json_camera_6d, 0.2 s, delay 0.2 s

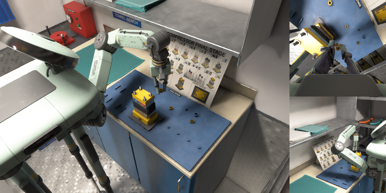R 76 -39 1027, 9 70 71, 99 -11 -2, 18. Base. Camera 912, -9 -71 -70
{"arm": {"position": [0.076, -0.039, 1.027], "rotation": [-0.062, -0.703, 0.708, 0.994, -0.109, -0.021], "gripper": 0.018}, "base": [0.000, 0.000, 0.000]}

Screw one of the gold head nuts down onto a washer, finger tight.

{"arm": {"position": [0.007, -0.039, 0.987], "rotation": [-0.029, -0.705, 0.708, 0.996, -0.079, -0.038], "gripper": 0.009}, "base": [0.000, 0.000, 0.000]}
